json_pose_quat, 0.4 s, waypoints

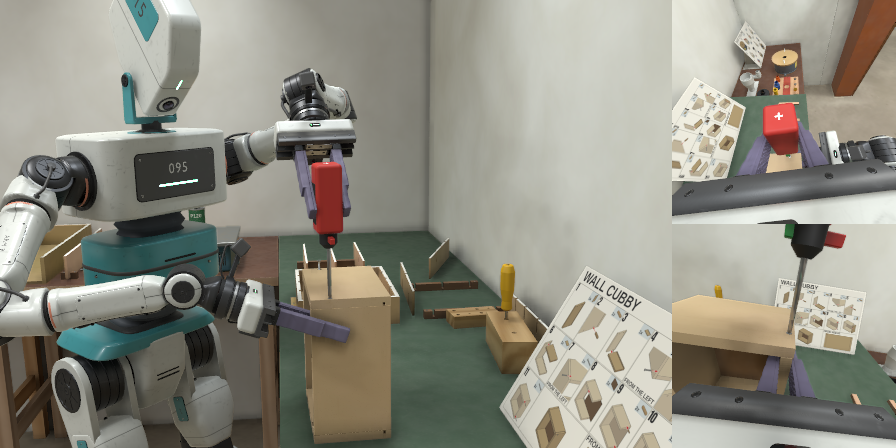R 619 -67 193, 67 66 -34, 71 -71 0, 15. L 615 -85 399, 56 -45 -70, -63 -78 0, 42. Base. Camera 1258 -880 577, -61 77 -20, 79 62 -2
{"right": {"position": [0.619, -0.067, 0.193], "rotation": [0.219, -0.757, -0.313, -0.530], "gripper": 0.015}, "left": {"position": [0.615, -0.085, 0.399], "rotation": [0.128, 0.869, -0.307, 0.367], "gripper": 0.042}, "base": [0.000, 0.000, 0.000]}

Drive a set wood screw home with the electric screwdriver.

{"right": {"position": [0.618, -0.067, 0.193], "rotation": [0.222, -0.755, -0.316, -0.529], "gripper": 0.000}, "left": {"position": [0.616, -0.087, 0.390], "rotation": [0.132, 0.866, -0.315, 0.366], "gripper": 0.032}}
